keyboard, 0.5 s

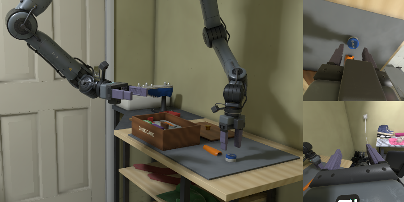R -45 226 1252, 82 0 -57, -57 0 -82, 76. L 321 457 1432, 0 100 0, -86 0 -51, 60. Base. Camera 528, 0 20 98, 100 -2 0

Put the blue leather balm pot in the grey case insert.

L> d4 f6 s3
